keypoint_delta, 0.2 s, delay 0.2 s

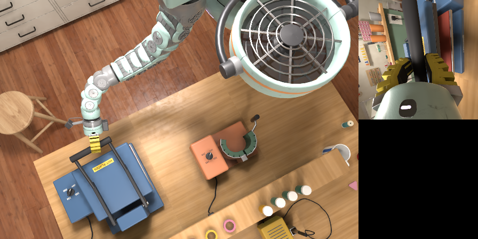R -322 1079 117, 1 57 -82, -30 78 55, 26. Camera 1337, 0 98 21, 100 0 0

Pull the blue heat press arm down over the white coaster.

R493551514491523517507482489
